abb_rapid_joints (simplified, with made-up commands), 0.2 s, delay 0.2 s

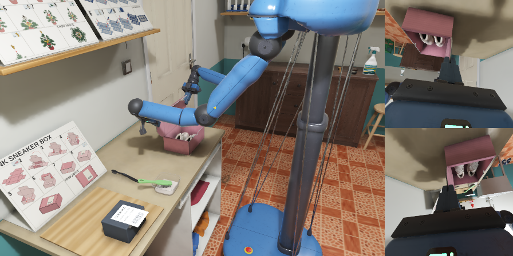R joints 13 29 72 46 -103 -89, 606 -174 191, 6 71 -71, -100 7 -1, 2. L joints 10 31 68 46 -103 -91, 611 151 191, 1 -71 -71, 100 0 1, 2. Torso joints 765. Base. Camera -97 1209 807, 38 -80 -46, -91 -42 -3
T_ROB_R: MoveAbsJ [12.7,28.7,71.6,46.0,-103.0,-89.4], v10, fine, tool0;
T_ROB_R: g_MoveTo 2.4;
T_ROB_L: MoveAbsJ [9.9,30.7,68.4,45.6,-102.8,-91.1], v10, fine, tool0;
T_ROB_L: g_MoveTo 2.2;
Set_torso [765.1];
Set_base [0.0,0.0,0.0];

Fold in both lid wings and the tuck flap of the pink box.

T_ROB_R: MoveAbsJ [12.8,28.8,71.5,46.0,-103.0,-89.4], v10, fine, tool0;
T_ROB_R: g_MoveTo 0.2;
T_ROB_L: MoveAbsJ [10.0,30.7,68.4,45.7,-102.8,-91.2], v10, fine, tool0;
T_ROB_L: g_MoveTo 0.0;
Set_base [0.0,0.1,0.0];
